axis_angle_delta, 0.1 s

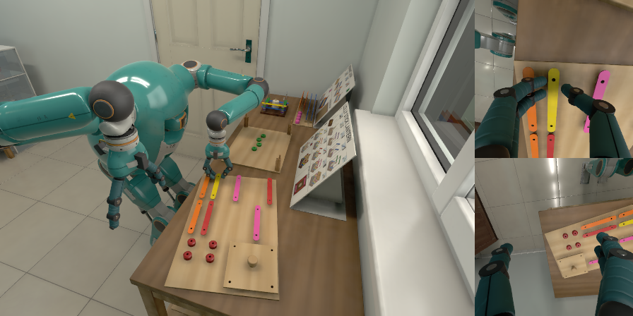R 365 -471 251, 0 0 -100, 0 100 0, 126, tips 0 -75 146, 12 74 147, -12 74 147. L 372 -75 35, 1 0 -100, 96 27 1, 22, tips 0 20 145, 12 -19 146, -12 -19 147. Base. Camera 726 -784 666, -30 77 -57, 93 38 3

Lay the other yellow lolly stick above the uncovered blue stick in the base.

right position: 0.0 0.0 0.0
left position: 0.0 0.0 -1.1; rotation: -0.05 -0.08 1.00 0.4; gripper: 1.4; thumb: 0.0 -0.4 0.0; index: 0.0 0.4 0.0; middle: 0.0 0.4 0.0
